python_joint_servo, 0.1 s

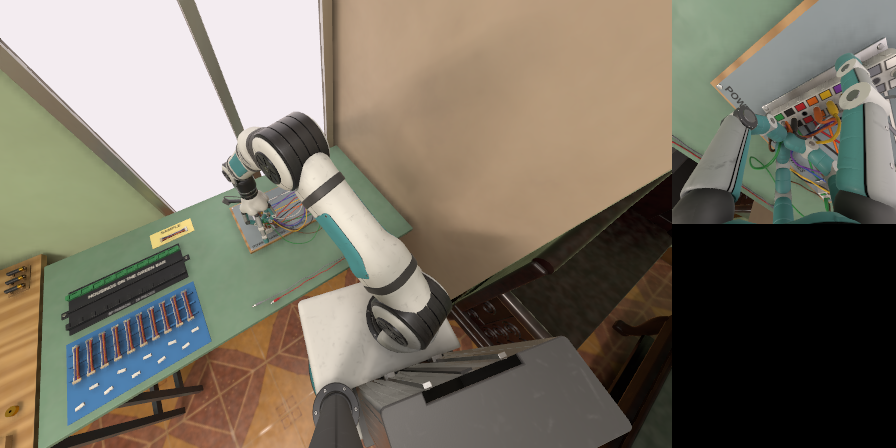R joints -30 49 85 2 53 101, 555 293 60, -13 -4 -99, 30 -95 0, 3, tips 0 -9 133, 90 -29 145, 5 5 131, -8 9 133, -89 -29 145. Torso joints 701. Base. Camera 8 168 832, 50 -16 -85, -29 -96 0
arm.servo_j([-0.520, 0.862, 1.491, 0.038, 0.923, 1.758])
arm.gripper.move(0.003)
arm.move_thumb(0.000, -0.009, 0.133)
arm.move_index(0.090, -0.029, 0.145)
arm.move_middle(0.005, 0.005, 0.131)
arm.move_ring(-0.008, 0.009, 0.133)
arm.move_little(-0.089, -0.029, 0.145)
torso.move(0.701)
base.move(0.000, 0.000, 0.000)

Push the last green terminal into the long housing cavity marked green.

arm.servo_j([-0.520, 0.874, 1.487, 0.038, 0.916, 1.759])
arm.gripper.move(0.000)
arm.move_thumb(0.000, 0.002, 0.123)
arm.move_index(0.093, -0.030, 0.144)
arm.move_middle(-0.002, -0.002, 0.124)
arm.move_ring(0.001, -0.001, 0.124)
arm.move_little(-0.092, -0.030, 0.143)
